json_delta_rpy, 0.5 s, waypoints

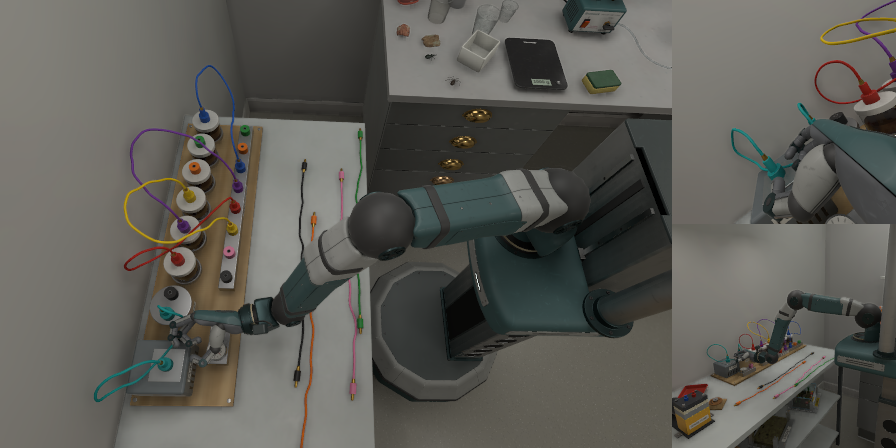R 742 238 112, 58 79 -19, 81 -58 7, 18, tips 17 25 107, 17 70 107, 6 44 77. Base. Camera 478 358 994, -5 -44 -90, -100 -1 6

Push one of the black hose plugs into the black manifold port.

{"arm": {"position": {"x": -129.7, "y": -40.9, "z": 10.0}, "rotation": {"roll": 0.1, "pitch": -0.2, "yaw": 0.7}, "thumb": {"thumb_x": 0.2, "thumb_y": 0.3, "thumb_z": -0.1}, "index": {"index_x": 0.0, "index_y": 0.3, "index_z": 0.1}, "middle": {"middle_x": 0.0, "middle_y": 0.1, "middle_z": -1.9}}, "base": {"forward": -0.1, "left": 0.0, "turn_left": 0.0}}
